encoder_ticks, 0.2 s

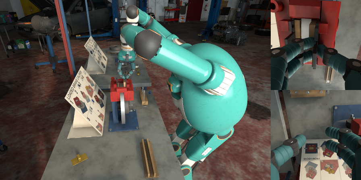R joints 132 89 -71 121 125 -104 -24, 357 -241 374, 0 0 -100, 0 100 0, 30, tips 0 -24 146, 12 22 146, -12 22 146. L joints 138 39 -84 98 -66 85 -94, 418 -43 306, 8 -1 -100, -100 2 -8, 0, tips 0 8 145, 12 -8 147, -12 -8 146. Torso joints 418. Base. Camera 457 784 686, -10 -86 -49, -99 11 -1
3546,3066,1236,3426,3472,868,1776,30,0,-24,146,12,22,146,-12,22,146,3618,2496,1091,3167,1296,3012,980,0,0,8,145,12,-8,147,-12,-8,146,418,0,0,2048

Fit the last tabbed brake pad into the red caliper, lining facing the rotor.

3546,3066,1237,3427,3472,868,1777,30,0,-24,146,12,23,146,-12,23,146,3601,2493,1083,3183,1277,2995,992,0,0,-14,132,12,13,136,-12,11,136,418,0,0,2048
